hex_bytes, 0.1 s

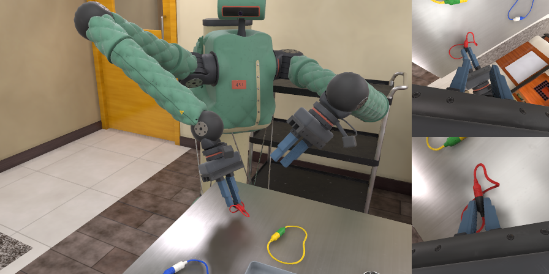R 72 497 781, 33 87 -35, -80 6 -60, 14. L 179 349 730, -64 76 -4, -66 -58 -48, 36. Camera 536, 0 37 93, 100 0 0

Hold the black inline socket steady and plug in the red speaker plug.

7E380083C7D98017EAFF08007FF7FF800800800AD2
